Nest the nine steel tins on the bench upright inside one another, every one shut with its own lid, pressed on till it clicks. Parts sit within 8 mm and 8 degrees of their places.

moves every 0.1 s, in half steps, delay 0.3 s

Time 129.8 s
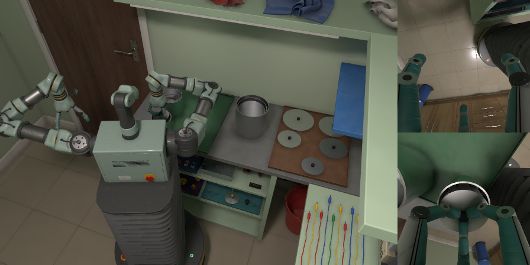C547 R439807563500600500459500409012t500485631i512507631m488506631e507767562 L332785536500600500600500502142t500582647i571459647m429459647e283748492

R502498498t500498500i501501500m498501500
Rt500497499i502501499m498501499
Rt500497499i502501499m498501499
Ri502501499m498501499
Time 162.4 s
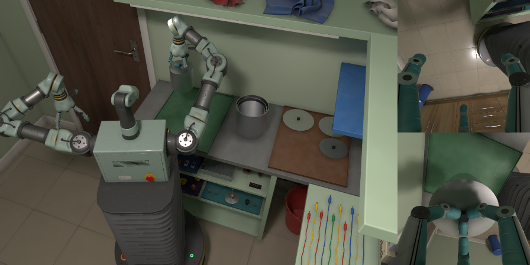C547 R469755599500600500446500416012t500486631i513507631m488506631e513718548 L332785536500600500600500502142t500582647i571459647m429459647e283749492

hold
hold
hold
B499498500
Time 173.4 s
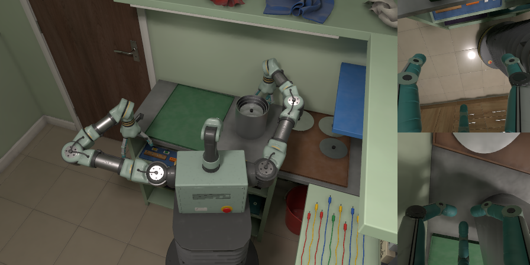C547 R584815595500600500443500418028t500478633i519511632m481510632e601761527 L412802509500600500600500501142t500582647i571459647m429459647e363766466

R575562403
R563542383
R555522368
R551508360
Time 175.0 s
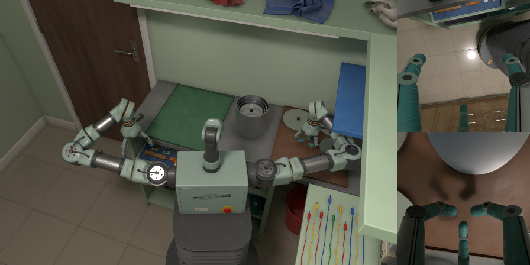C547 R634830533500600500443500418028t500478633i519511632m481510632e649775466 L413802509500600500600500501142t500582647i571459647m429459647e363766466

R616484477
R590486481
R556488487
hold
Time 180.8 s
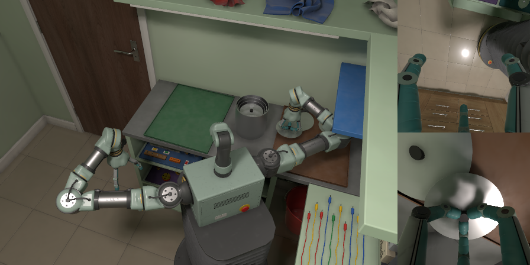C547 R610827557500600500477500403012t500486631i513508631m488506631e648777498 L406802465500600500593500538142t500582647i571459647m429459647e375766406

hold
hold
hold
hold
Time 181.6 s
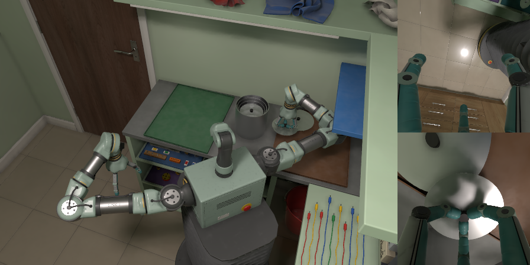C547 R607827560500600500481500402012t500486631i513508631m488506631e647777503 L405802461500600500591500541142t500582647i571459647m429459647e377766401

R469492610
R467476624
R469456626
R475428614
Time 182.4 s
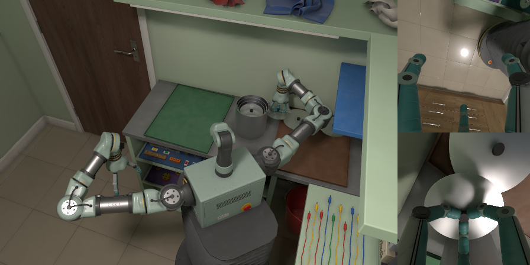C547 R600820587499600500480499402012t500486631i513507631m489506631e633774523 L405802461500600500591500541142t500582647i571459647m429459647e377766401

R468358502e454410516
R456368476e466410504
R442382455e478414490
R425412437e488438488
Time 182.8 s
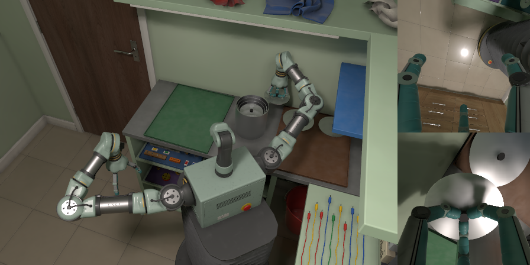C547 R597801595499600500481500402012t500486631i513507631m489506631e623764532 L405802461500600500591500541142t500582647i571459647m429459647e377766401

R411442423
R399476415
R393500411
R393520411
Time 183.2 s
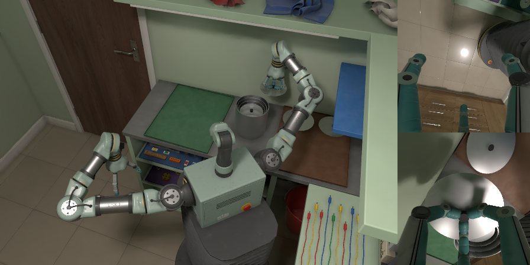C547 R587783589500600501480501402012t500486631i513507631m489506631e619751531 L405802461500600500591500541142t500582647i571459647m429459647e377766401

R397530413
R415532425
R435528439
R460518462
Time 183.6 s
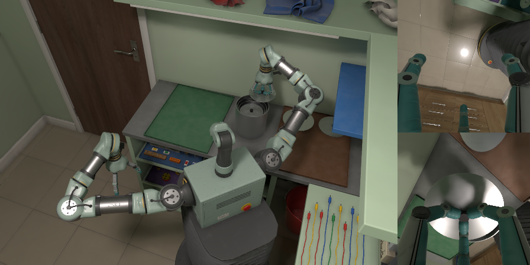C547 R571783576500600501481501402012t500486631i513507631m489506631e619750531 L405802461500600500591500541142t500582647i571459647m429459647e377766401

R480510478
hold
hold
hold
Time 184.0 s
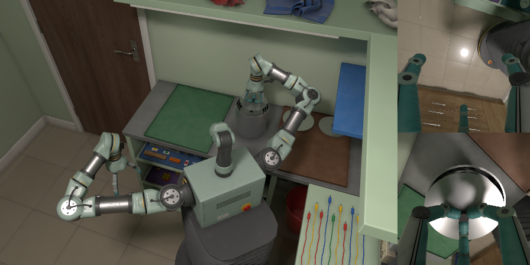C547 R561788567500600501480501402012t500486631i513507631m489506631e618754534 L405802461500600500591500541142t500582647i571459647m429459647e377766401

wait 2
R500512500
R498530500
R498550500
R500562500
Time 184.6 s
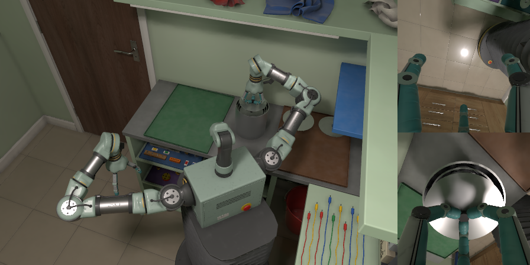C547 R560788566500600500480500402012t500486631i513507631m489506631e618755534 L405802461500600500591500541142t500582647i571459647m429459647e377766401

R500560500
R502550498
R500540498
R500534496
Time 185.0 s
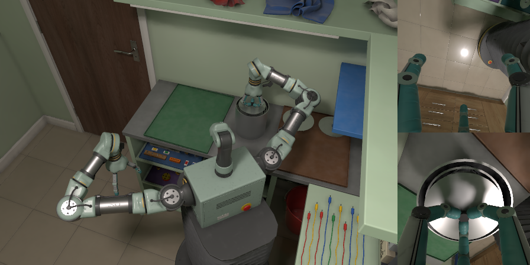C547 R560794567500600500481500402012t500486631i513507631m489506631e618758534 L405802461500600500591500541142t500582647i571459647m429459647e377766401

R500524498
hold
Rt500513492i482490487
hold
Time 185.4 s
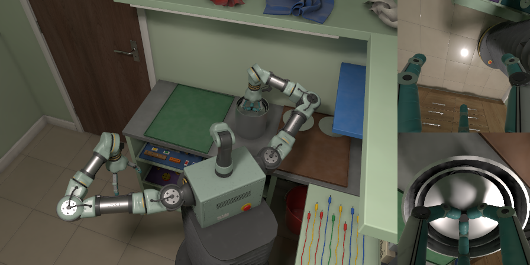C547 R560801567499600501480501402012t500486631i513507631m489506631e619763534 L405802461500600500591500541142t500582647i571459647m429459647e377766401

hold
R502504500
R502492500
R502490500
hold
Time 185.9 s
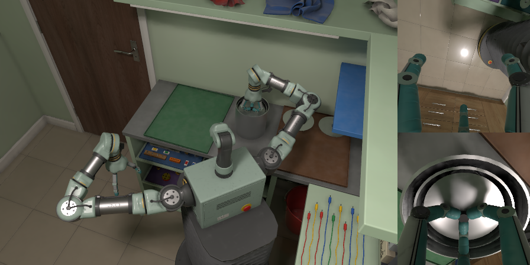C547 R560802566499600501480501402012t500485630i513507630m489506630e620763534 L405802461500600500591500541142t500582647i571459647m429459647e377766401

R500490498
hold
hold
hold
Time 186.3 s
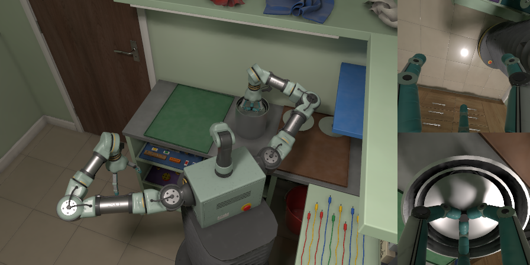C547 R560801567500600500480500402012t500486631i513507631m489507631e619762534 L405802461500600500591500541142t500582647i571459647m429459647e377766401

Rt500507496i490494493m510495493
Rt500500499i499500500m501500500
Rt500499500i501501500m499501500
Rt500498499i502501499m498501499
Rt500497499i502501499m498501499
Rt500495500i504502499m495503499
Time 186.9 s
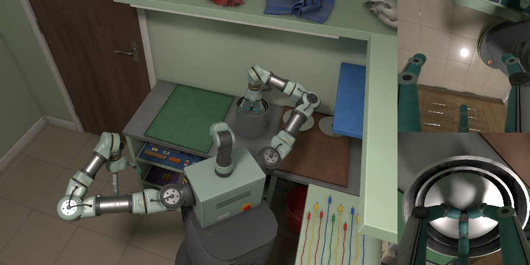C547 R560801567500600500481500402014t500485632i513508632m488507632e619762534 L405802461500600500591500541142t500582647i571459647m429459647e377766401

Ri504502500m495503500
Ri503502501m496502501
Rm498501501
hold
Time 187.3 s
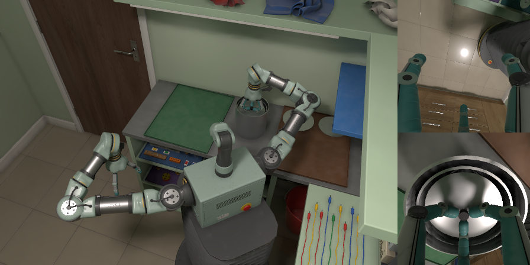C547 R560800567500600500480500402021t500481631i516509632m485508631e619762534 L405802461500600500591500541142t500582647i571459647m429459647e377766401

R502498498
hold
R502482498
R502458498
R502436502
R502426506
R510430526
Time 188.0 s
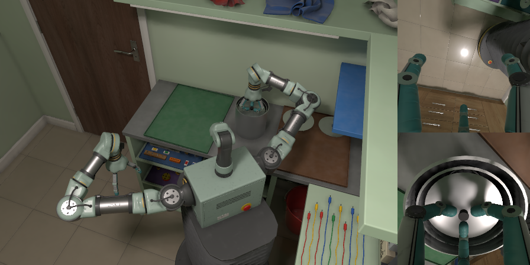C547 R560800567500600500480500402028t500478632i519511632m481511632e619762534 L405802461500600500591500541142t500582647i571459647m429459647e377766401

R521438556
R539452588
R553468616
R563490625
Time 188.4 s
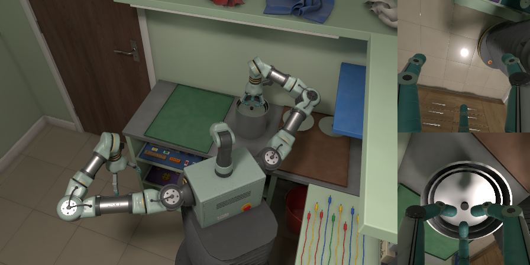C547 R560790568500600500481500402028t500478632i519511632m481511632e617756534 L405802461500600500591500541142t500582647i571459647m429459647e377766401

R569516623
R571550605
R573586579
R572614549
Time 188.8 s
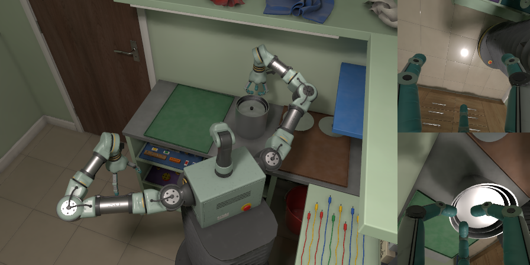C547 R567785583499600499480499402028t500478632i519511632m481511632e612750536 L405802461500600500591500541142t500582647i571459647m429459647e377766401

R572632523
R572638501
R574636485
R584626471
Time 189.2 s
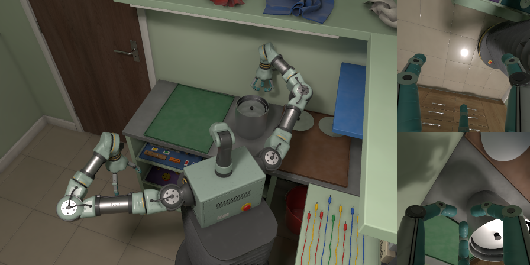C547 R577795598500600499481499402028t500478632i519511632m481511632e611755538 L405802461500600500591500541142t500582647i571459647m429459647e377766401

R596610461
R614584453
R630554449
R642524447
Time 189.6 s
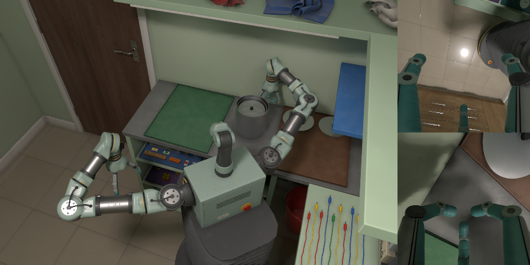C547 R589817597500600500481500402028t500478632i519511632m481511632e620767535 L405802461500600500591500541142t500582647i571459647m429459647e377766401

R646502447
R648492447
R649490445
R649494445
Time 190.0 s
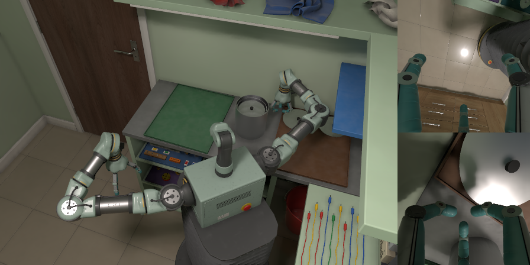C547 R608828590500600500480500402028t500478632i519511632m481511632e632773524 L405802461500600500591500541142t500582647i571459647m429459647e377766401

R649502441
R647508441
R647512439
R645510439
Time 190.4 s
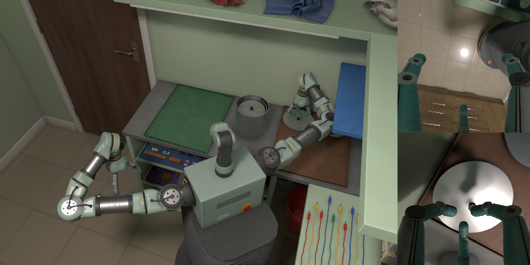C547 R631827582499600500480500402028t500478632i519511632m481511632e641775513 L405802461500600500591500541142t500582647i571459647m429459647e377766401

R643504439
R631494443
R608486453
R576482467
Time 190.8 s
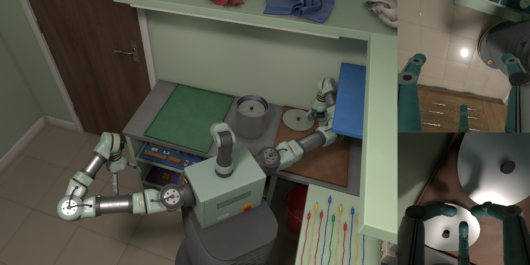C547 R654829574499600500481500402028t500478632i519511632m481511632e647777504 L406802461500600500591500541142t500582647i571459647m429459647e377766401

R542486482
hold
hold
R502496498
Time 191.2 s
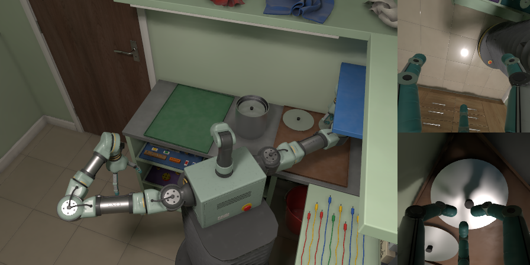C547 R673828566499600500480500402028t500478632i519511632m481511632e648777501 L406802461500600500591500541142t500582647i571459647m429459647e377766401

hold
hold
R498514496
R496530496
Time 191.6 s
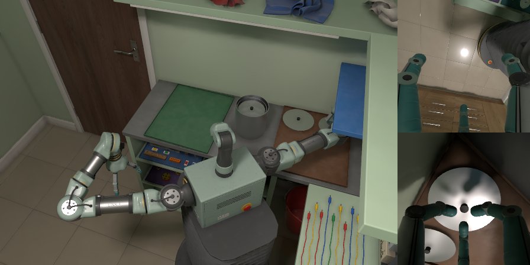C547 R675828565499600500481500402028t500478632i519511632m481511632e648777501 L405802461500600500591500541142t500582647i571459647m429459647e377766401

R496540496
R498536496t500504500i497498500m503498500
R498524496t500505500i496498500m504498500
R498512496t500505500i496498500
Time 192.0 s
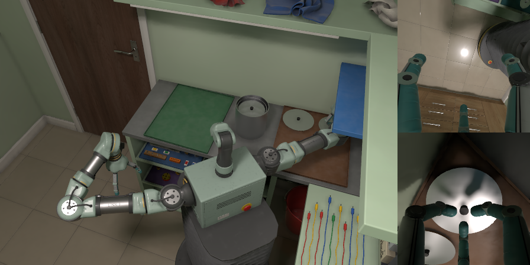C547 R675830565500600500481500402028t500478632i519511632m481511632e648777500 L405802461500600500591500541142t500582647i571459647m429459647e377766401

Rt500504500i496497500m504498500
R498500498i496498500m504498500
Rt500498500i496498500
Rt500499500i499500500m501500500
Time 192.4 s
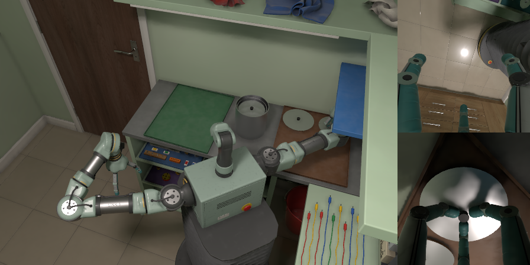C547 R675834565500600500481500402019t500483632i516509632m485509632e649778500 L406802461500600500591500541142t500582647i571459647m429459647e377766401

Rt500505497i493496495m507496495
Rt500512493i486492489m514492489
R498490500t500515490i481489484m518489484
R494470500t500513492i482490486m517490486
R476454506
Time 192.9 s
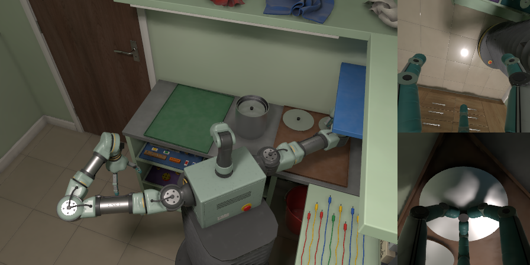C547 R675835565500600500480500402014t500484632i513508631m488507632e649778500 L405802461500600500591500541142t500582647i571459647m429459647e377766401

R446450518
R414456529
R386470541
R368480545
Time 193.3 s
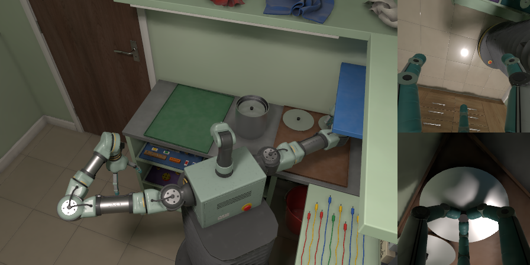C547 R673831566499600500480500402012t500485631i512507631m488507631e648777500 L406802461500600500591500541142t500582647i571459647m429459647e377766401

R360490547
R356492545
R356494543500500500500
R354492541
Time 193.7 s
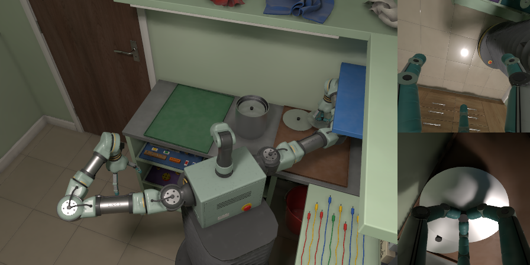C547 R656827572500600500481500402012t500485631i512507631m488507631e647777502 L405802461500600500591500541142t500582647i571459647m429459647e377766401

R354490539
R354484537e457484564 Le500502502
R356480537
R360468539
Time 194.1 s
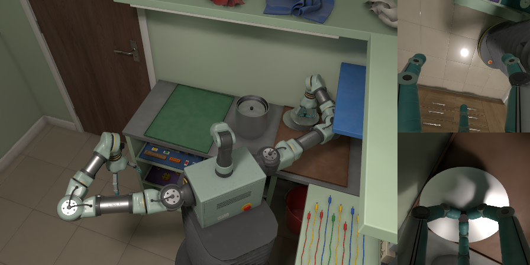C547 R634826579500600500480500402012t500485631i512507631m488507631e644776509 L405802461500600500591500541142t500582647i571459647m429459647e377766401

R364456541
R380440541
R404422539
R438398535
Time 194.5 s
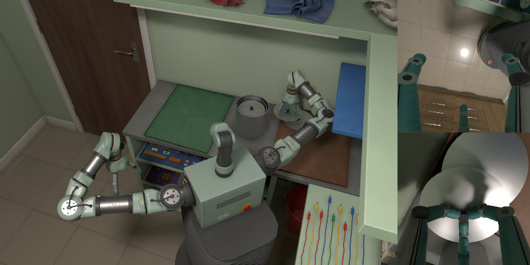C547 R611823586500600500480500402012t500485631i512507631m488507631e637774519 L405802461500600500591500541142t500582647i571459647m429459647e377766401

R470376530
R492362520
R502358506t500513491i484490487
R490368490
